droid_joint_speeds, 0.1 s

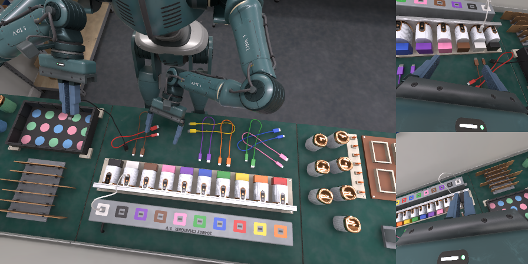R joints 79 39 -62 141 47 -116 -94, 418 -149 351, 76 -8 -64, -11 -99 -1, 11. L joints 85 18 -130 130 7 -84 -61, 381 30 106, 75 -23 -62, -30 -95 -1, 100. Torso joints 425. Base. Camera 616 192 825, -34 -4 -94, -11 99 -1

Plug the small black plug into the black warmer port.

[0.77, 0.00, -0.28, -0.35, 0.59, 0.18, 0.15, 1.00, 0.10, 0.07, -0.10, 0.14, -0.15, 0.17, -0.09, 0.09, 0.002, 0.000, 0.000, 0.00]
